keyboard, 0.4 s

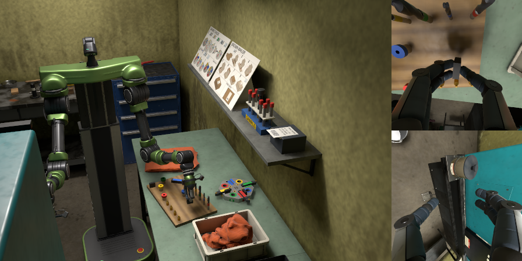R -636 1157 1208, 17 74 -65, 20 -67 -71, 70, tips 0 -44 146, 12 43 147, -12 43 147. L -51 1282 1679, 0 100 0, 33 0 -94, 8, tips 0 13 145, 12 -12 146, -12 -12 146. Base. Camera 1386, -1 46 89, 100 1 0

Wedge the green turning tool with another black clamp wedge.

L> d52 r73 w36 q1 x8
